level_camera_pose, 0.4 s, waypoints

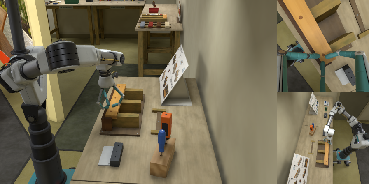R -158 706 1187, 5 100 2, 43 -1 -90, 18, tips 0 -17 172, 13 8 170, -13 7 170. Base. Camera 815, -1 45 89, 100 2 0
R461677547505600502543499410018t500500500i500500500m500500500 B500500500

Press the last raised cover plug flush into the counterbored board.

R460662547529595509542495409056t500481512i519510514m482511514
